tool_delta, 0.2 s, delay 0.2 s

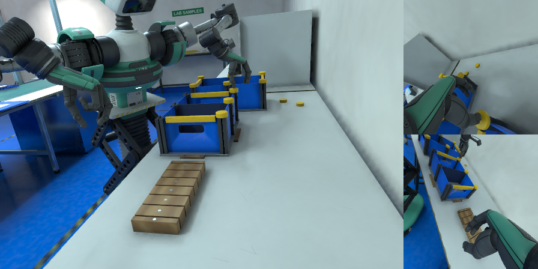R -278 177 630, -1 100 0, 91 1 42, 21, tips 15 28 125, 24 64 126, 7 65 125, -10 40 66, -21 39 60. L 135 224 1146, 7 100 4, -84 8 -53, 47, tips 15 -15 125, 24 -77 125, 6 -77 126, -10 -40 66, -21 -39 60. Base. Camera 1184, -4 35 93, 100 10 0

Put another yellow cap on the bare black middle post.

R500500499500500500501t500500500m500499500r500500500l500500500 L516401487497502518499t499500499i500501500m500500500r500500499l501500499 B500500500
